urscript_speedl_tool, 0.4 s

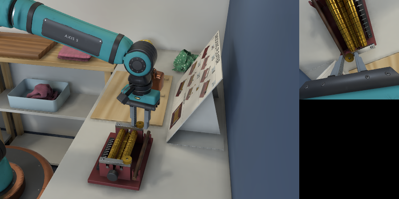R -16 598 837, 0 100 0, -93 0 37, 33. Camera 688, 1 52 85, 100 -2 0

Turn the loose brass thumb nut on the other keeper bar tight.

speedl(in_tool([0.000, 0.000, 0.000, 0.00, 0.00, -0.01]), a=5)
rq_move(255)
